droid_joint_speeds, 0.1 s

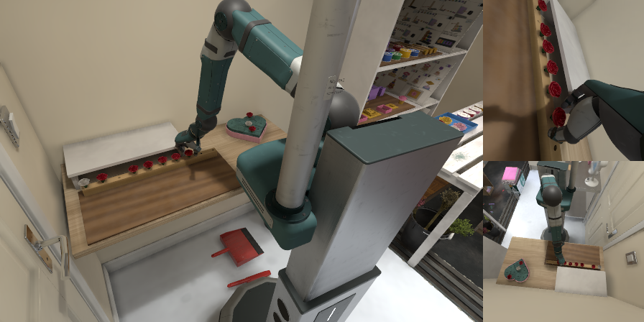R joints -23 59 108 -27 -28, 565 216 68, 22 -22 -95, 70 72 0, 30, tips 15 16 124, 15 78 125, 7 43 74. Torso joints 833. Base. Camera -331 417 734, 70 -36 -61, -41 -91 6

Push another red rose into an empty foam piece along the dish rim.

[0.00, 0.00, 0.00, 0.00, 0.00, 0.75, -0.002, 0.073, 0.000, -0.010, -0.052, 0.000, 0.000, 0.000, 0.000, 0.000, 0.000, 0.000, 0.00]
